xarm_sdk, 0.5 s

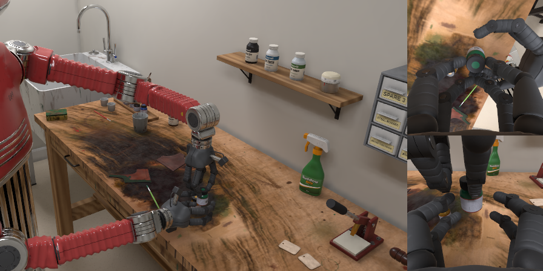R 645 77 105, 60 78 -17, 79 -61 0, 59, tips 18 -39 146, 18 36 147, -18 33 147, -18 -33 147. L 633 95 151, 1 0 -100, -51 -86 0, 27, tips 18 22 147, 18 -21 146, -18 -6 146, -18 6 146. Camera 722 -995 874, -7 89 -45, 99 10 5
right.set_servo_cartesian([644.6, 77.1, 104.8, 179.2, -80.1, 53.4])
right.set_gripper_position(397)
right.move_thumb(18.4, -38.7, 146.3)
right.move_index(18.4, 36.2, 146.6)
right.move_middle(-18.4, 32.6, 146.8)
right.move_ring(-18.4, -32.5, 146.7)
left.set_servo_cartesian([632.7, 94.8, 151.0, -180.0, -0.3, -30.8])
left.set_gripper_position(181)
left.move_thumb(18.4, 21.7, 147.0)
left.move_index(18.4, -21.1, 145.9)
left.move_middle(-18.4, -6.4, 145.9)
left.move_ring(-18.4, 6.1, 146.2)

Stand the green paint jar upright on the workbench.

right.set_servo_cartesian([644.5, 77.2, 104.8, 179.4, -80.1, 53.3])
right.set_gripper_position(355)
right.move_thumb(18.4, -34.0, 146.2)
right.move_index(18.4, 34.2, 146.6)
right.move_middle(-18.4, 33.6, 146.8)
right.move_ring(-18.4, -33.6, 146.8)
left.set_servo_cartesian([633.1, 109.5, 200.1, -180.3, 0.0, -29.8])
left.set_gripper_position(79)
left.move_thumb(18.4, 17.5, 145.7)
left.move_index(21.4, -16.1, 144.9)
left.move_middle(-18.4, -1.8, 143.9)
left.move_ring(-18.4, 1.5, 144.1)
